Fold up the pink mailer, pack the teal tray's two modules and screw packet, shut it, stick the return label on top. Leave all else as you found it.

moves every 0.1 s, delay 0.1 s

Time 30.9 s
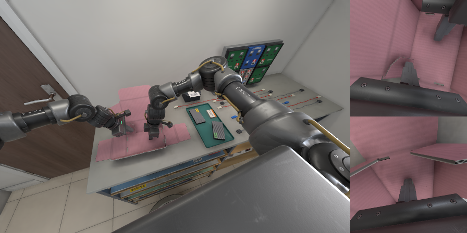C548 R460647340474596493527500404000e532555356 L434640349530591529526521406000e374555286

L501503485e493496495
L501496462e481494484
L492494449e469495472
L480496450e466497466
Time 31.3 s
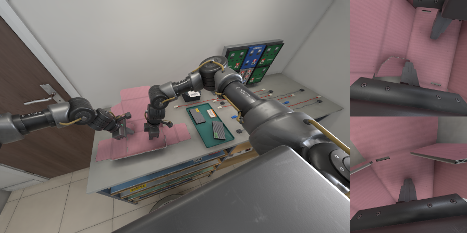C548 R460647340475596493527500404000e532555356 L434641343530591529526521406000e372555283

L470500459499501494500e461501456
L465500467498502488500
L461503469497503483500
L461503467498503482500
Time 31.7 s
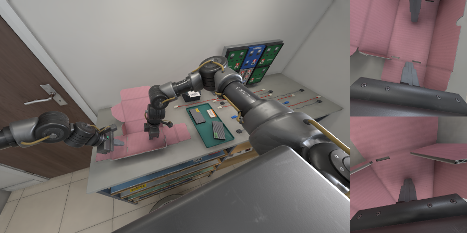C548 R461647340475596493527500404000e533554357 L425639325537589528527519406000e357555267

L469504462499502485500
L482506458499502489500
L499509454499502494500
L512510456e492506470
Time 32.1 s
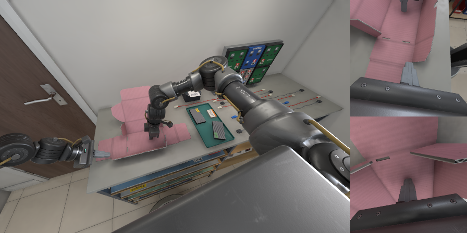C548 R461647340475597493527500404000e533554357 L413640310555580525527512404000e346559243

L523505481499500499500e500504497
L527498512e507501523
L521490536
L513484544499500501500
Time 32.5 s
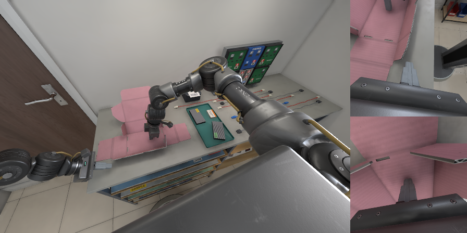C548 R461647341475597493527500404000e533555357 L421642301557579525527511404000e345562241

L515485544498499507500
L524491539497499512500
L536499530496498516500
L540506520495498517500e543485564
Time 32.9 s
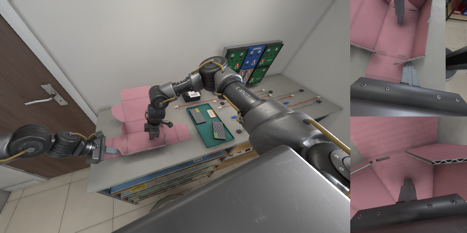C548 R461647341475597493527500404000e533555357 L428637317550583523526511404000e353558259

L535510506497499513500e538490549
L525513496498499508500
L514512491
L506508493
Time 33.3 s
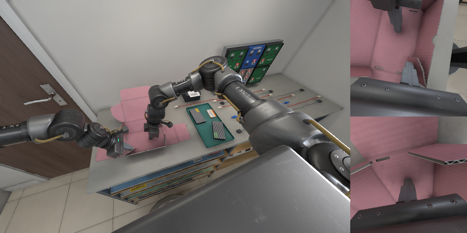C548 R460647340474596493527500404000e532554357 L441639320534592520526511404000e367554279

L498489503
L491470513
L483461524
L478466529499500501500
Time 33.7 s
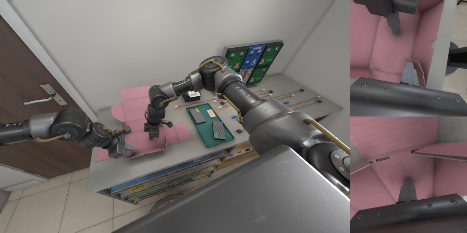C548 R461647340475597493527500404000e533554357 L442635320533592520527511404000e367551279

L475476527495500508500
L476483524491499516500
L478489519487499523500e548462535
L481493515486498525540
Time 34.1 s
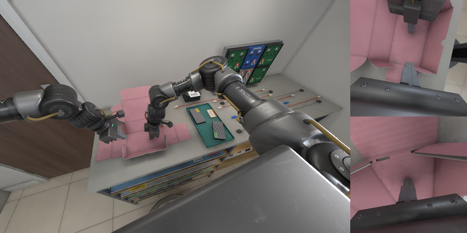C548 R461647341475597493527500404000e533554357 L433624329523596514526508404000e372539283

L487497509491498518540
L494501504496499508540
L496503501499500502540
L498502501500500500540
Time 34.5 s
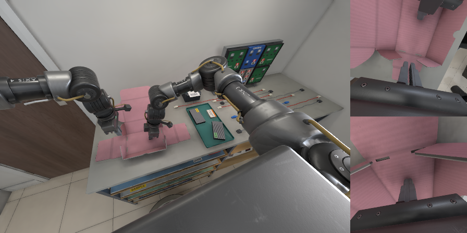C548 R460647340474596493527500404000e532554356 L427622332500600502527502404013e386530292

L499502502500500500540
L500502503500500500540
L500502503500500500540
L499502502500500500539
